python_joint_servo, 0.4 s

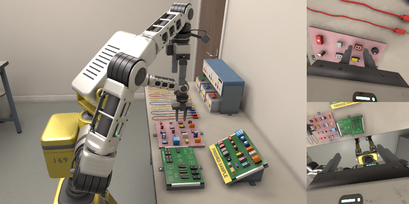R joints 160 -12 -130 48 -8 110 -132, 338 52 476, 0 0 -100, 0 -100 0, 110. L joints 90 66 -102 72 94 -79 -88, 469 480 33, 0 0 -100, 100 -5 0, 34. Torso joints 413. Base. Camera 149 -753 793, 11 88 -46, 99 -12 1
right.servo_j([2.799, -0.218, -2.271, 0.838, -0.134, 1.915, -2.303])
right.gripper.move(0.110)
left.servo_j([1.564, 1.160, -1.776, 1.259, 1.636, -1.372, -1.530])
left.gripper.move(0.034)
torso.move(0.413)
base.move(0.000, 0.000, 0.000)

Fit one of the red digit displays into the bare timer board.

right.servo_j([2.798, -0.219, -2.271, 0.837, -0.134, 1.915, -2.303])
left.servo_j([1.545, 1.153, -1.776, 1.248, 1.637, -1.352, -1.529])
